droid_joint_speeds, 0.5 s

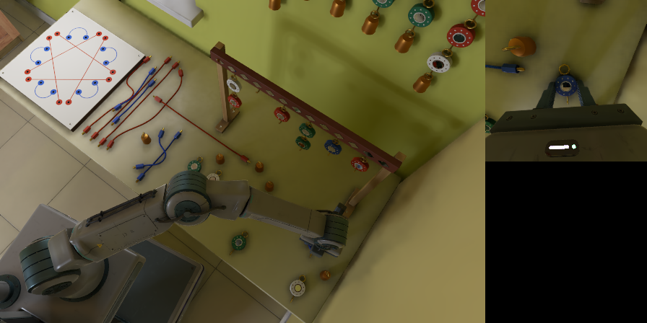R joints 39 67 -43 58 -138 -68 -77, 426 -564 13, 0 1 -100, -1 -100 -1, 41. Torso joints 433. Base. Camera 188 -454 1131, 32 17 -93, 45 -90 -1

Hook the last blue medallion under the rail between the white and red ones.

[-0.08, -0.40, 0.06, 0.37, 0.11, -0.01, -0.14, 0.67, 0.000, 0.000, 0.000, 0.000]
